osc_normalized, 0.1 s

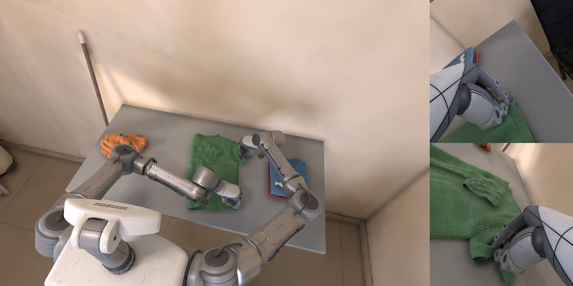R 735 -240 16, 2 4 -100, 41 91 4, 0, tips 18 48 131, 27 61 135, 7 60 134, -11 57 132. L 451 -225 15, 1 -5 -100, -18 98 -5, 0, tips 20 -55 128, 26 -61 135, 6 -55 132, -11 -58 132. Base. Camera -61 -253 1104, 60 13 -79, 22 -97 1

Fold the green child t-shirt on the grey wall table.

[0.000, 0.000, 0.000, 0.000, 0.000, 0.000, 1.00, 0.000, 0.000, 0.000, -0.005, -0.009, -0.004, -0.004, -0.007, -0.003, 0.000, 0.000, 0.000, 0.000, 0.000, 0.000, 0.000, 0.000, 0.000, 1.00, 0.000, -0.007, 0.001, 0.000, 0.000, 0.000, 0.000, 0.000, 0.000, 0.000, 0.000, 0.000, 0.000, 0.000, 0.000]
